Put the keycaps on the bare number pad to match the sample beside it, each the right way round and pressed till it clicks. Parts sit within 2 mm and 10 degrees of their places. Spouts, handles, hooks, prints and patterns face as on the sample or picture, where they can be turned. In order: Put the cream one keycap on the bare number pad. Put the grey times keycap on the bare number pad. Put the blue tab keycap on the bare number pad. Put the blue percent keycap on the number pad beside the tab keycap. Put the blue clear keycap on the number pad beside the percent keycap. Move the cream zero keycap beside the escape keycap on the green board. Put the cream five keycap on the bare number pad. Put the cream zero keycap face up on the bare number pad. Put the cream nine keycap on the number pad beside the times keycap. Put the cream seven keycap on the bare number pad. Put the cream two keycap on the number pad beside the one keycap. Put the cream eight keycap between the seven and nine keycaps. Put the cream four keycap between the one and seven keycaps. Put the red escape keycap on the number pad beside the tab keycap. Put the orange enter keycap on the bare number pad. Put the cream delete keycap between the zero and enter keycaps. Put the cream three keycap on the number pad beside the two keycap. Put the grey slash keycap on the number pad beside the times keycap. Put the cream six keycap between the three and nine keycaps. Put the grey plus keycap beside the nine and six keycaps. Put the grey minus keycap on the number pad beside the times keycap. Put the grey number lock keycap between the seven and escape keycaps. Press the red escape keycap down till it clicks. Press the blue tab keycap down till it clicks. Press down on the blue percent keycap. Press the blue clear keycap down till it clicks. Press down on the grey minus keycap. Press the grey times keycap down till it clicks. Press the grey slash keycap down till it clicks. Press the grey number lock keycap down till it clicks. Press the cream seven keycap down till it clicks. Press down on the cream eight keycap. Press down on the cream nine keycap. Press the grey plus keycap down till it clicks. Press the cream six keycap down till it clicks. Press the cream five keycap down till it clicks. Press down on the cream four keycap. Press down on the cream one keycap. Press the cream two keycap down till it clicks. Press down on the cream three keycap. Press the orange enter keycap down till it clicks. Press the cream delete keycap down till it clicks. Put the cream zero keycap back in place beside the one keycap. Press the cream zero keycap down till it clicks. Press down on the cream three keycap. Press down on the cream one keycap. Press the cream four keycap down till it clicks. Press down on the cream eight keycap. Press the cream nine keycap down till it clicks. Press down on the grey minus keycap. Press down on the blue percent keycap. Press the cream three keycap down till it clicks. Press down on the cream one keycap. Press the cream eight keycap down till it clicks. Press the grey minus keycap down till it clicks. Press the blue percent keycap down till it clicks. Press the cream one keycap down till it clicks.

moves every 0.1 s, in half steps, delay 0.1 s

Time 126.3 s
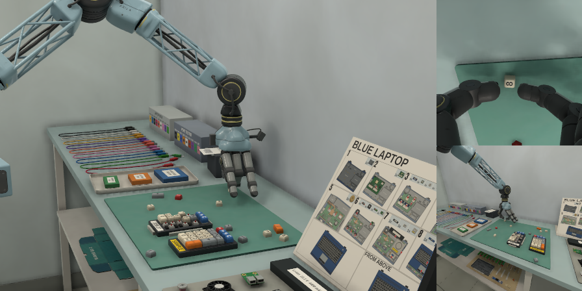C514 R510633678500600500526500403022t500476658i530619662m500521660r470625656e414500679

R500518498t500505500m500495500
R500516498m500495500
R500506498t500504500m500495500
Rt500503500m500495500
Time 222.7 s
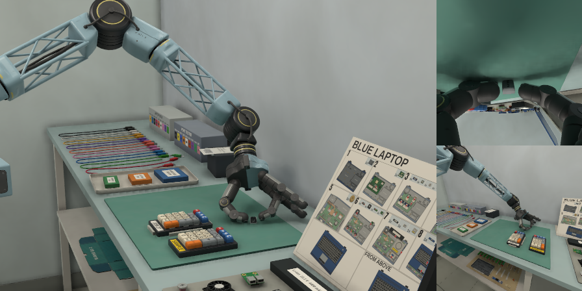C514 R523636612509573433599487499024t500475658i530624657m500522660r470625657e425518682

Re496514517
Re491526531
Re490532537
Re490534535
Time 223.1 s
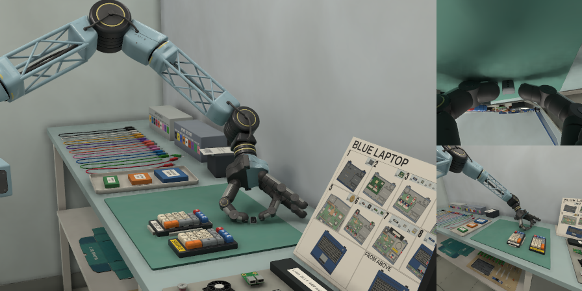C514 R523636612509573433599487499024t500475658i530624657m500522660r470625657e424522687

Re490536535
Re490538535
Re490538533
R500500500t500503500m500496500
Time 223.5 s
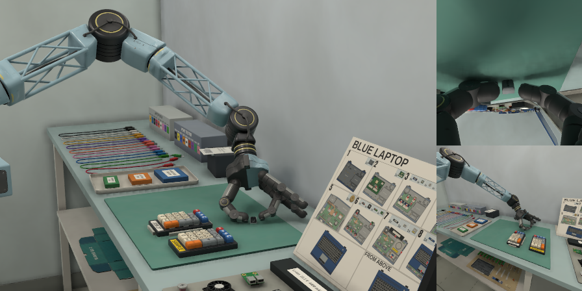C514 R523636612509573433599487499023t500475658i530624657m500522660r470625657e422529694

R500500502t500505500m500495500
R500500502m500495500
Rt500504500m500495500
Rt500503500m500495500
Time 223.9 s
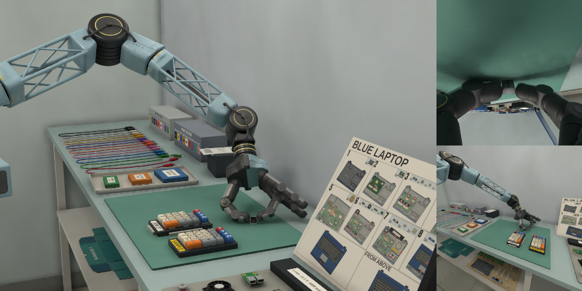C514 R523637613509573433599487499014t500480658i530624657m500517661r470625657e421530695

Rt500499500m500498499
Rt500499499i500495505m500498498r500497503
Ri500493506r500495504
R500498498t500503499i500493506m500496499r500494505
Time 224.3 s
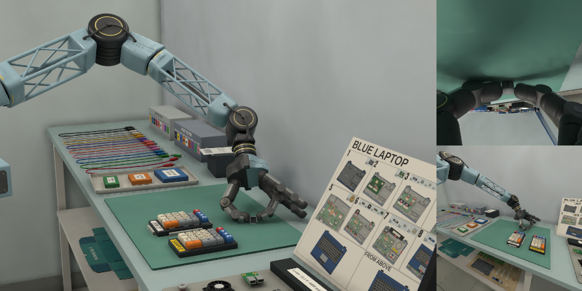C514 R523637613509573433599487499014t500479658i530619662m500516660r470619662e421530695

R500496498i500495504m500497499r500496503
R500492500504500500500i500496503
R500490500514498498500i500497502r500502499
R500490498526496497500t500502499i500497502
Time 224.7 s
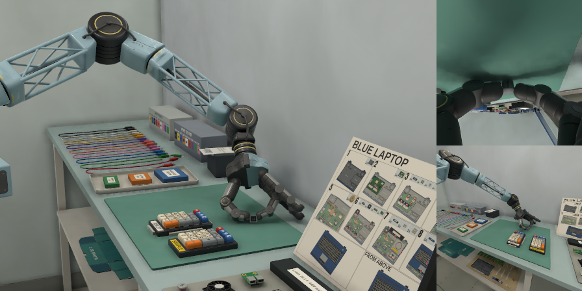C514 R523635613510576436599486499013t500480658i530615665m500516660r470614666e421526692

R498494496538492496500i500497502e506406429
R498498498544492495500i500497502e509406416
R498500500548492495500i500497502r500499501e509410406
R500500500550490494500e514416392
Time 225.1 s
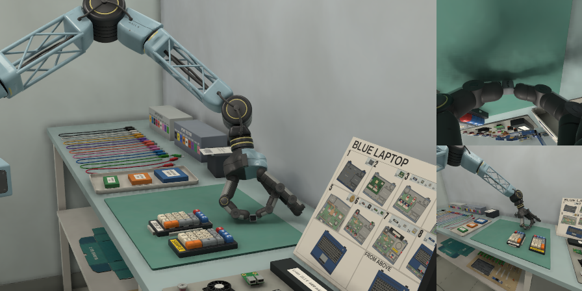C514 R523635613517592464598482501013t500480658i530611667m500516660r470616664e423508677

R500498498552490496500e516422377
R500498498554490498500r500500499e518434371
R500498498554490498500e522450371
R500498498556490498500e524470376
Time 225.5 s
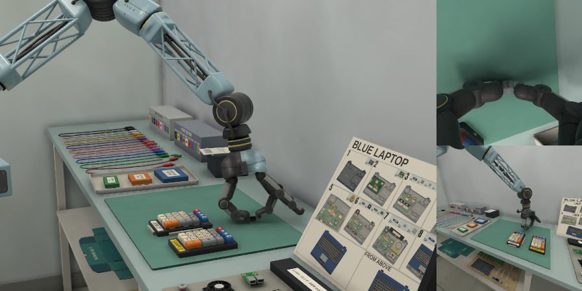C514 R523635613519598495598481501013t500480658i530611668m500516660r470613667e426496653

R500498498558490499500e531492386
R502500498563490501500e539514399
R502500500563490501500e546534412
R502502498565490503500e556558425
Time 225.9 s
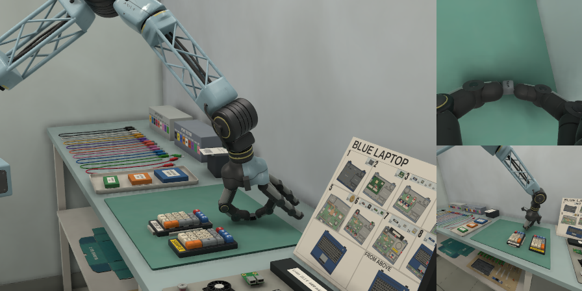C514 R523635614518590540598481500013t500480658i530611668m500516660r470611668e433497634

R502502498567490505500e561576431
R502504496559492503500e556576425
R500508496545494503500
R498510498528496503500
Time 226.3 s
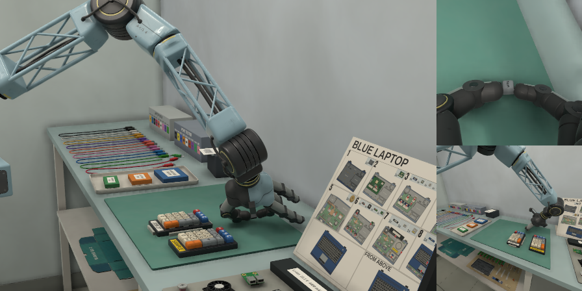C514 R523635614513572568599483499013t500480658i530611668m500516660r470611668e444510620

R500514502514498502500
R500512502
R498504502502500500500
hold
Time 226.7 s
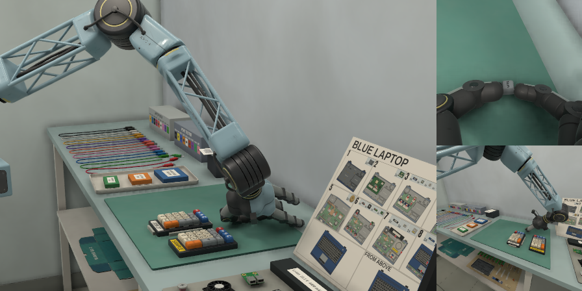C514 R523637614512568573599484499013t500480657i530611668m500516660r470611668e445513616

R500504500
hold
Rt500501500m500498499r500502499
Rt500501500m500499500r500501500
Rt500499500m500501500
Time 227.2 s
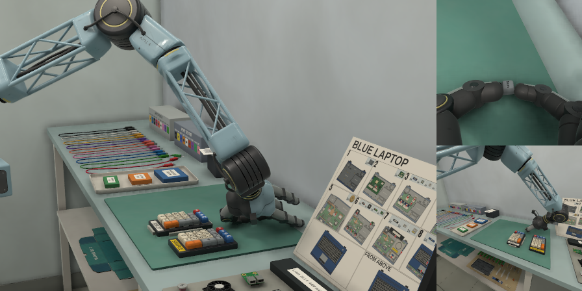C514 R523637614512567573599484499013t500480657i530611668m500517660r470612668e445514616

Rr500499501
Rt500498500m500501500
Rt500498500m500501499
Rt500495500m500504499
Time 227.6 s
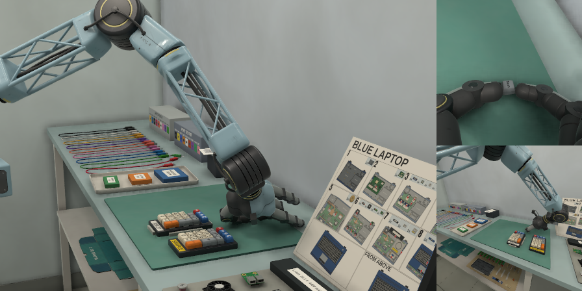C514 R523637614512567573599484499016t500479656i530611668m500519660r470611668e445514616

Rt500494501r500501500
Rt500494501m500502500
R498504500t500495501r500499500
Rt500495501r500499501
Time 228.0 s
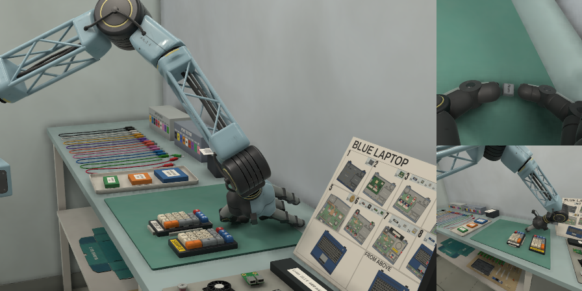C514 R523637614512567573599484499022t500476656i530611668m500521660r470611668e446514616

hold
Rt500496502r500501499
hold
R498500500
R498494500t500497502r500502498
R498486500498500500500t500498502r500504497
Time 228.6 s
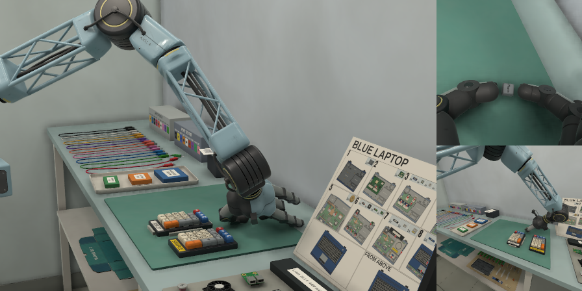C514 R523636614512567573599484499025t500473657i530611668m500521660r470608670e445513616

R498478500494500501500t500502500
R498476500482500502500t500504499i500505496m500501500r500509494
R498482502464500504500t500504499i500509493r500506496e474464575
R498488504446502506500t500502500i500511492r500511491e463456599
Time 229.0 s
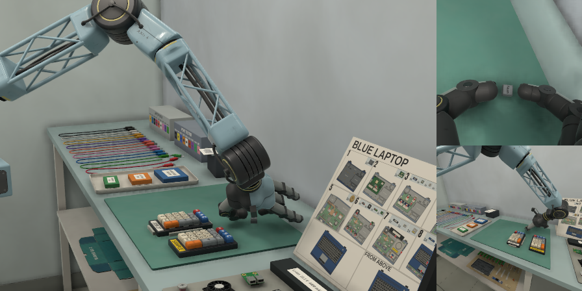C514 R523632614511574567599485500024t500474657i530613666m500522660r470610669e442507623

R499492506435504509500i500509493r500507495e454450596
R498494502429506514500e454456588
R500496502429506516500i500502498r500505496e463476587
R502496504437506513500i500504496r500506494e475498585
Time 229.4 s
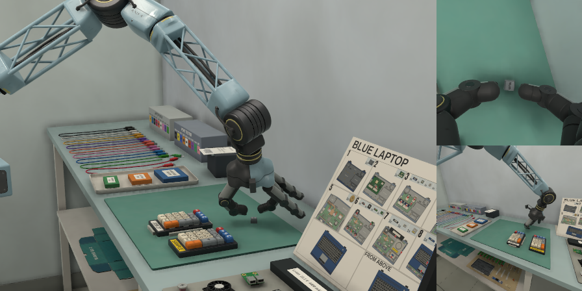C514 R522631614506596528600493501023t500475658i530621660m500522660r470617664e433499641

R502498502453506509500r500507494
R502498500472504505500
R502500500486500504500
hold
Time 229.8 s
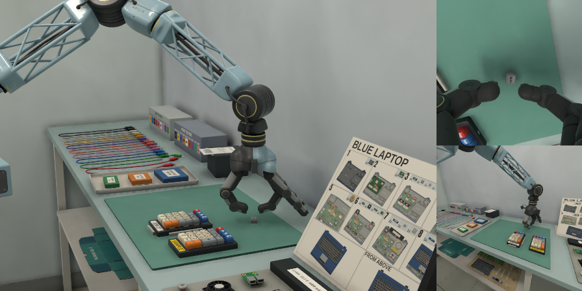C514 R522631613500600501600500499023t500475658i530622660m500522660r470625657e432502652

R500500500
hold
hold
R502518504500502500500t500501500i500503497m500499500
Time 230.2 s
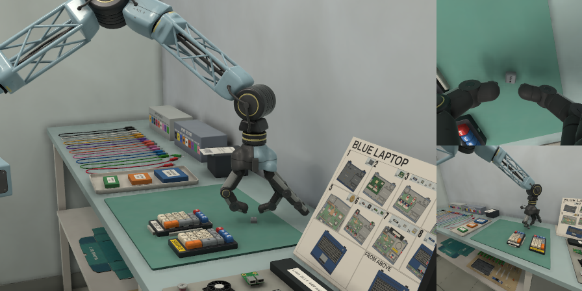C514 R522631613500600500600500499023t500475658i530622660m500522660r470625657e432502653

R505532506500504500500t500505500m500495500
R504528504
R500510502t500504500m500495500
Rt500503500m500495500
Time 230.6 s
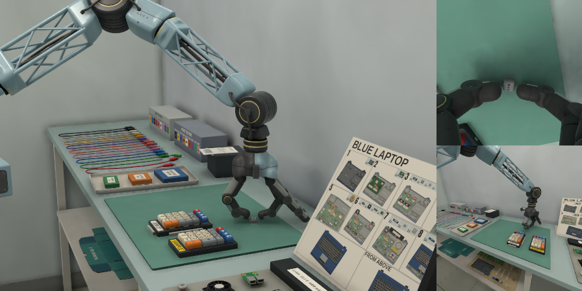C514 R523636614500600500600500498015t500479658i530621660m500518660r470625657e433505653

Rt500503500m500495500
Rt500503500m500495500
Rt500504500m500495500
Rt500500499m500499499
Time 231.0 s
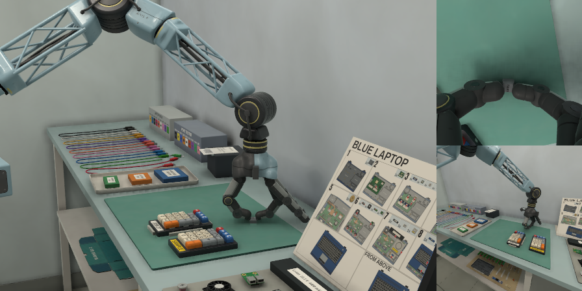C514 R523636614500600500600500498008t500482658i530621660m500513661r470625657e433505653

R500500500t500501499i500501499m500497498r500497502
R500492500t500501498i500499501r500495504
R494482501500498500500t500503499i500498501m500496499r500495505
R472468501500492500500i500498501r500492506
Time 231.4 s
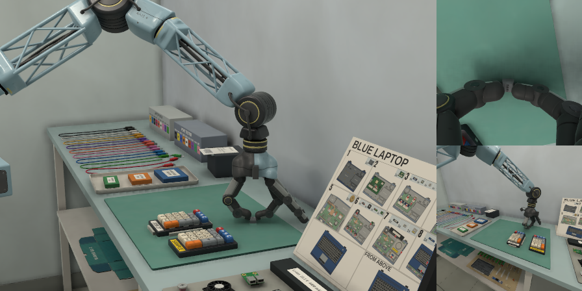C514 R523635614500600500600500498008t500481658i530619662m500513660r470621660e432504653

R446460502500486500500m500496498r500492506
R416458502500478500500i500494504r500493505
R398466504500470500500
R388480507500468502500i500494504r500497502e431426496
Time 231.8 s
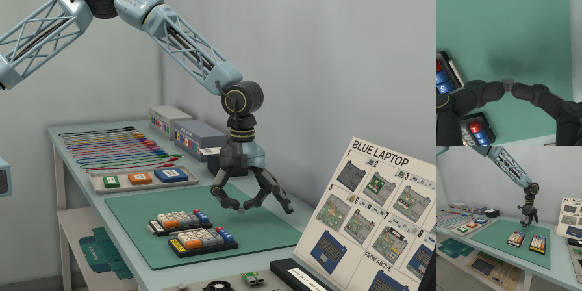C514 R510627615501600500599499510008t500482659i530615665m500513661r470613666e421489652

R390496506500468502500e439438493
R398508506500472502500e449450490
R412512502500476502500e460462488
R442510501500484502500
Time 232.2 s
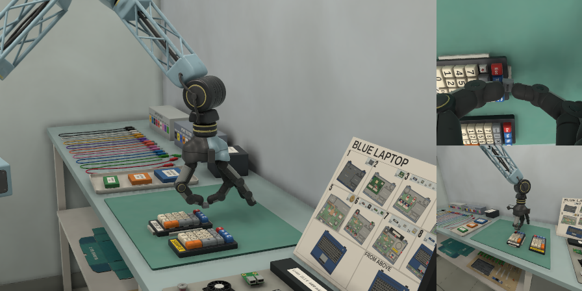C514 R486627616501600500594499533008t500481659i530611667m500513660r470611668e410478650

R472508501498492502500
R492506501
hold
hold
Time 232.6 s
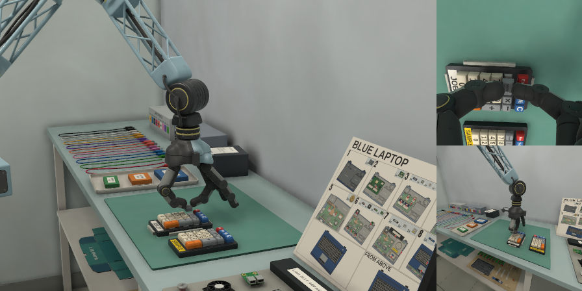C514 R482628616500600500593500537008t500481659i530611667m500513660r470611668e408477650

R500500500
hold
R500506500
R500512500
R500516500
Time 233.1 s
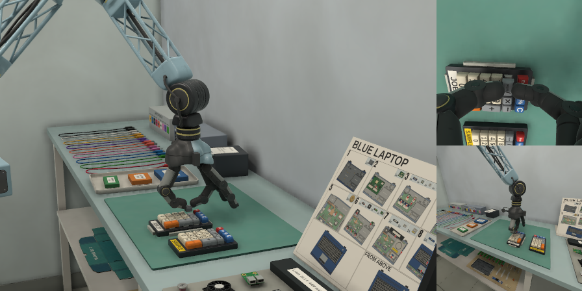C514 R482629616500600500593500537008t500481659i530611667m500513660r470611668e409477650

R498514500
hold
hold
hold
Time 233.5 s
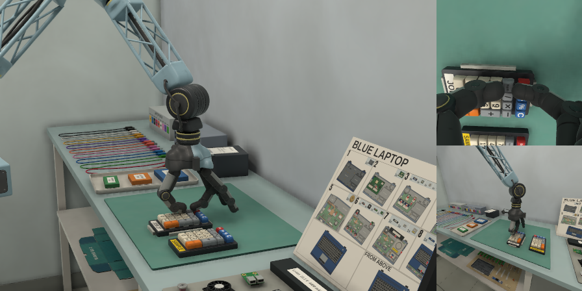C514 R482631616500600500593500537008t500482658i530611667m500513660r470611668e410478650

hold
Rt500501499m500498499
Rt500501500m500499500
Rt500499500m500501500
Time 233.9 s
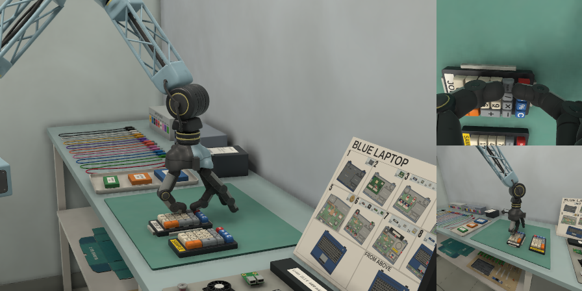C514 R482631616500600500593500537008t500482658i530611667m500513660r470611668e410478650

hold
Rt500498500m500502500
hold
Rt500495500m500505500
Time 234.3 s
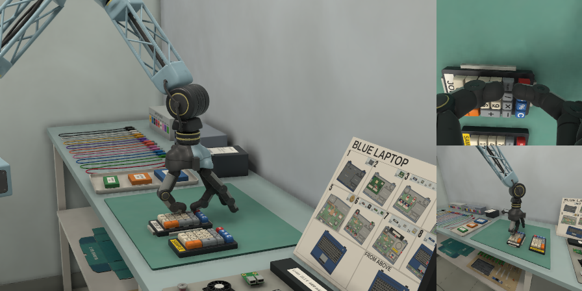C514 R482631616500600500593500537011t500480658i530611667m500515660r470611668e410478650

Rt500494500m500505500
Rm500505501
Rt500496501m500504501
hold
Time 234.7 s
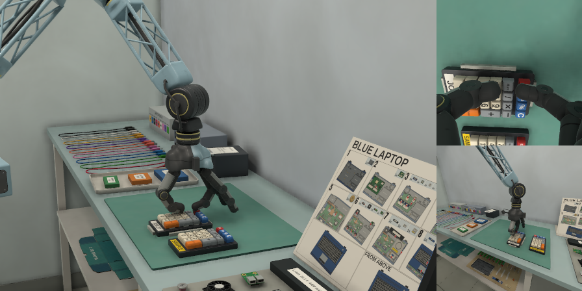C514 R482631616500600500593500537021t500475658i530611667m500519660r470611668e410478650

Rt500500501
R502498500m500501501
R502490500m500500501
R504478502t500502500i500501499r500501499
R511466505t500503499i500507495m500499499r500507495
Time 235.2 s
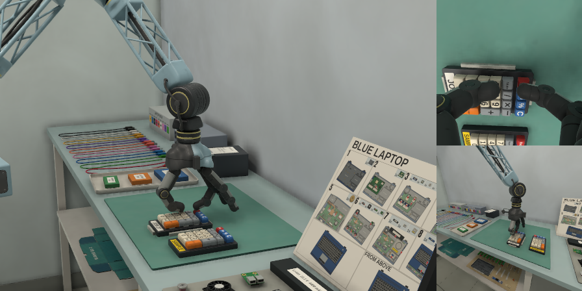C514 R482628616500600500593500536021t500476659i530611667m500520661r470611667e409477650

R517462506i500510493m500499499r500510492
R519468508i500509493r500510492
R519476508i500507494r500508494
R515488504t500501500i500505496
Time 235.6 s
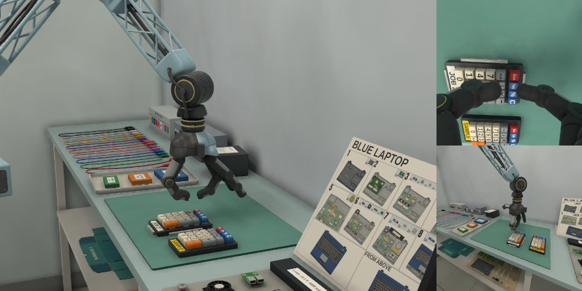C514 R486622618500600500593500537018t500478658i530622659m500520660r470624658e407475650

R506498501
R502500500i500502499
hold
hold
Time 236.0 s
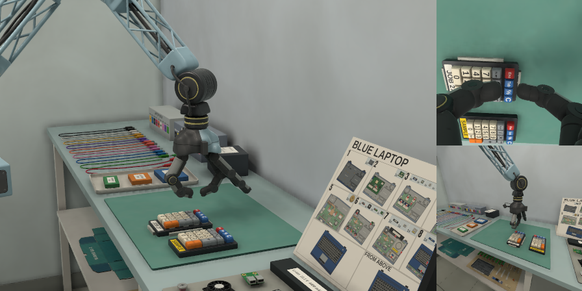C514 R487622618500600500593500537018t500478658i530625657m500520660r470624657e407476650

Rr500500499
Rt500503501i500497502m500499501r500498502
Rt500514507i500485512m500502511r500478516
Rt500536510i500438531m500494521r500438531
Rt500553504i500413531m500492523r500414530
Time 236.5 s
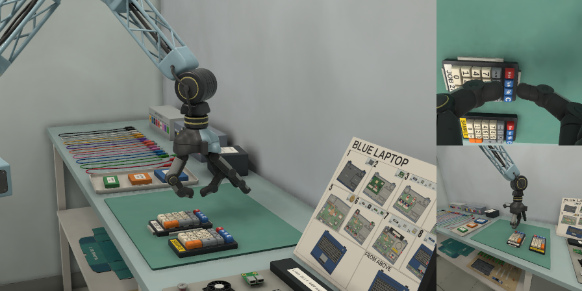C514 R487622618500600500593500537008t500490666i530605672m500521673r470601674e407476650

Rt500557492i500407517m500491516r500411515
Rt500541488
Rt500532481m500483500
Rt500522484i500489498m500476498r500489498
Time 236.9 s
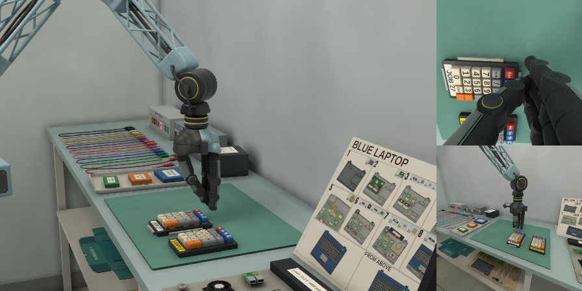C514 R487622618500600500593500537000t500524674i530516689m500540691r470516690e407476650

Rt500511491i500490493m500470492r500485491
Rt500493499i500493476m500468475r500488475
Rt500482499i500497455m500476452r500502455
Rt500475500i500509456m500479449r500514455
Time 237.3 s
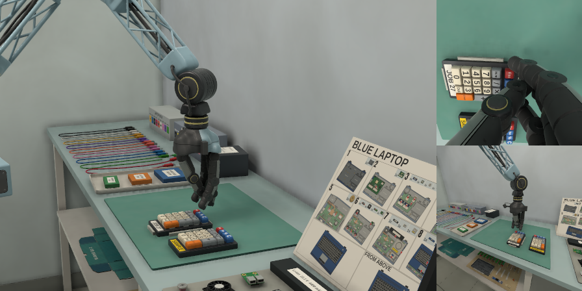C514 R487622618500600500593500537000t500523670i530501664m500536679r470498663e407476650

Rt500472507i500512473m500479457r500516470
Rt500481506m500486474
Rt500492502i500506497m500501494r500504496
Rt500498500i500503496m500501495
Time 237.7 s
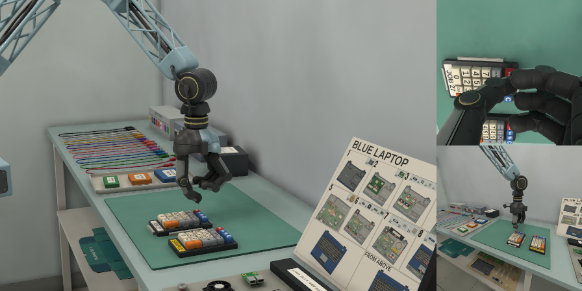C514 R487622618500600500593500537000t500499674i530512637m500517638r470513633e407476650

R500502500500500502500i500502496m500498495
R502502500497500508500t500501501m500498496
R502504502494500517500m500498498
R504508504489500527500
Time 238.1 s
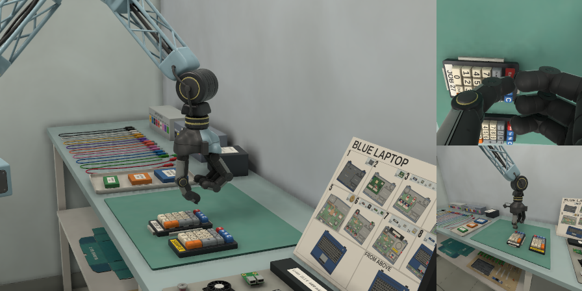C514 R487622618494600498593506536000t500498675i530514632m500516633r470514633e409478652

R506512503486500536500t500501500
R506514503485500542500t500501500e564584547
R506512501484500538500m500499500
R504510502487500528500t500502501m500499499
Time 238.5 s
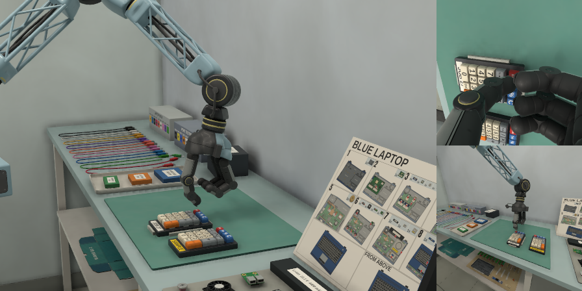C514 R487624618471595489588531535000t500499675i530514632m500516633r470514633e421493661

R502512500492500517500
R500524498497500508500
R498530500500500504500m500499500
R498522500
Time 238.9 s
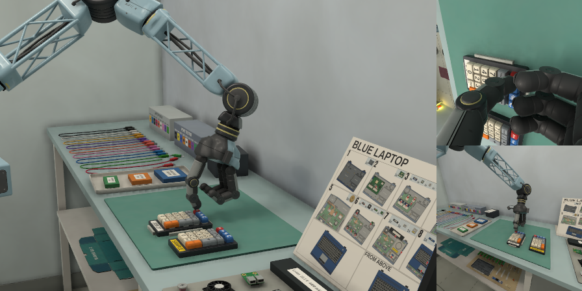C514 R488627618460590484584543533000t500499677i530514632m500515632r470514633e426500662

Rt500502499
hold
R498522500t500503499
Rt500505499
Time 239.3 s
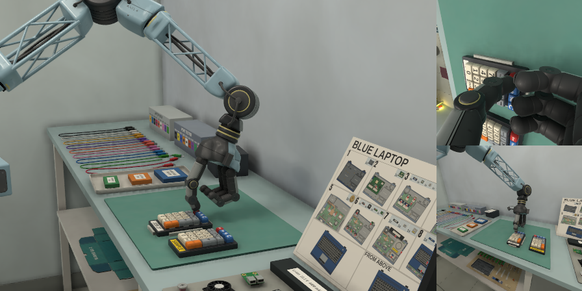C514 R487628618460590484584543533000t500497677i530514632m500514632r470514633e426501662

R498508502t500506499
R500492502
R506482497t500506498
R512484483t500506498
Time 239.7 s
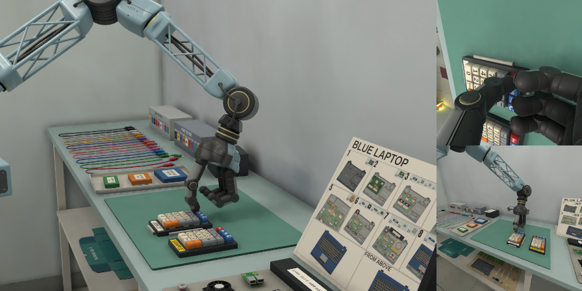C514 R488626618460590484584543533000t500500677i530514632m500514632r470514633e425499662

R513498472t500504498
R506520479t500499500
R499528494t500497501
R498524500
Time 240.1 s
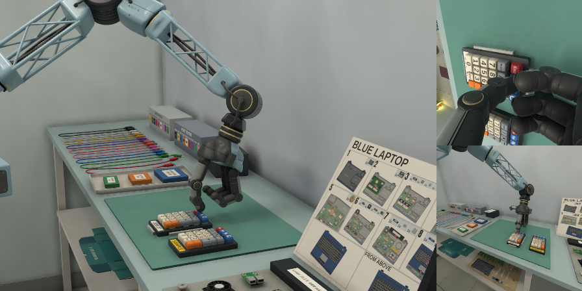C514 R489627614460590485584543533000t500503674i530514632m500514632r470514633e427500659

Rt500497502
R496522500
hold
R494522499
R496516500t500498503
R498500500
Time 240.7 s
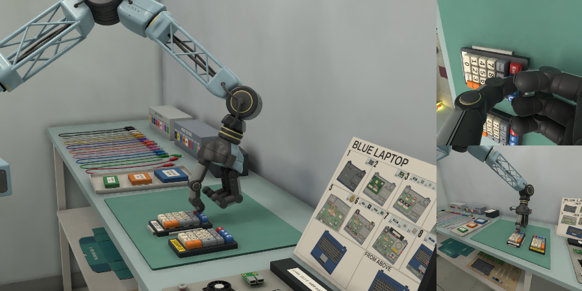C514 R489627614461591485584542533000t500501674i530514632m500514632r470514633e427500659

R502488496e494496503
R506488479t500497503e502500496
R509498473t500500501
R508520481t500501499
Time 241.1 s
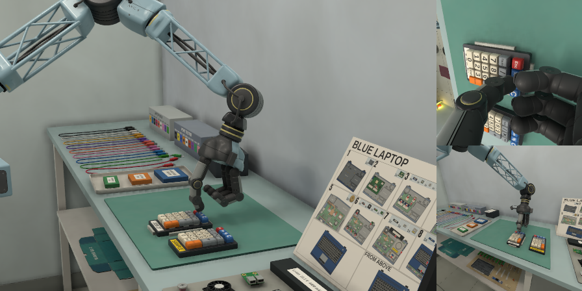C514 R491626610460591485584542533000t500499677i530514632m500514632r470514633e428501658

R501530494
hold
R498520500t500504498
Rt500505498
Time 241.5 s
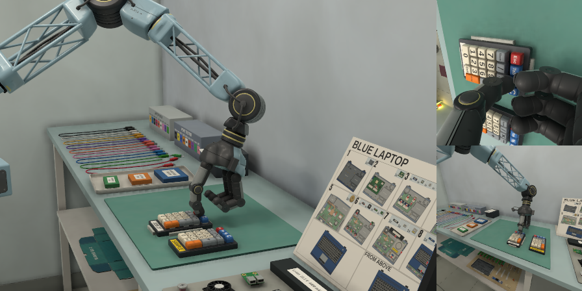C514 R490628609460590484584543533000t500497677i530514632m500514632r470514633e429502658

Rt500506498
R500514502
R500508504t500507498
R502492504
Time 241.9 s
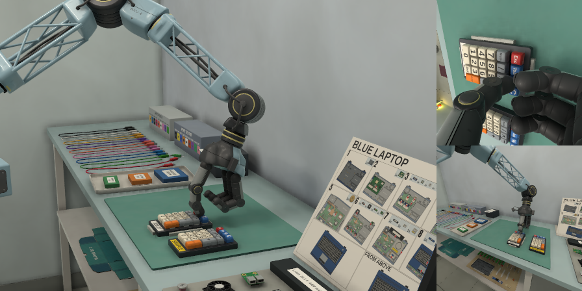C514 R490628609460590484584543533000t500497676i530514632m500514632r470514633e429502658

R506482497t500507498
R510486483t500507498
R513498474
R508520481t500499500
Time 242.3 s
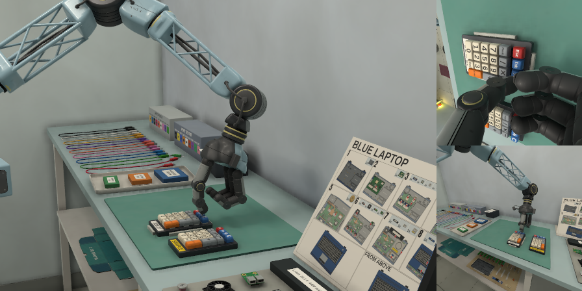C514 R492626606460590485584543533000t500504675i530514632m500514632r470514633e430501656

R501528494t500497501
R498524500t500496502
Rt500496502
R496522498
